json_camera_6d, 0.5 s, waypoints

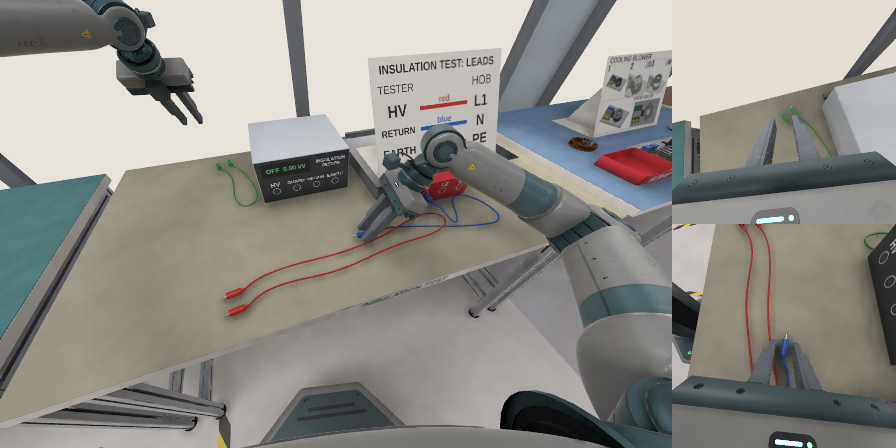R 76 20 579, -49 66 57, -18 -72 67, 30. L -405 -295 626, -11 18 98, 98 -15 14, 30. Base. Camera 455, 0 -68 -73
{"right": {"position": [0.076, 0.020, 0.579], "rotation": [-0.850, -0.229, -0.474, -0.182, -0.717, 0.673], "gripper": 0.030}, "left": {"position": [-0.405, -0.295, 0.626], "rotation": [-0.173, -0.972, 0.161, 0.978, -0.151, 0.141], "gripper": 0.030}, "base": [0.000, 0.000, 0.000]}

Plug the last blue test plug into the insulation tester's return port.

{"right": {"position": [0.079, 0.014, 0.572], "rotation": [-0.850, -0.230, -0.473, -0.181, -0.717, 0.673], "gripper": 0.000}, "left": {"position": [-0.405, -0.295, 0.627], "rotation": [-0.173, -0.972, 0.161, 0.978, -0.151, 0.141], "gripper": 0.030}, "base": [0.000, 0.000, 0.000]}
